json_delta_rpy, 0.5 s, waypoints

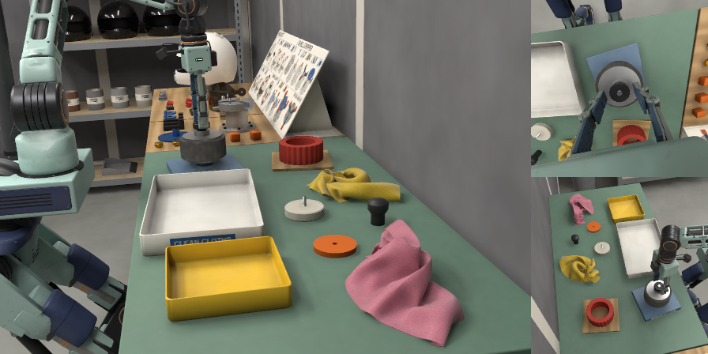R 387 131 148, 0 1 -100, -16 99 1, 60. Base. Camera 378 -1388 480, 11 94 -31, 99 -12 -4

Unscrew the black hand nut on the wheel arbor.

{"arm": {"position": {"x": -0.3, "y": 0.2, "z": -6.5}, "rotation": {"roll": 0.0, "pitch": 0.0, "yaw": 0.1}, "grip": 0.15}, "base": {"forward": -0.3, "left": 0.0, "turn_left": 0.0}}
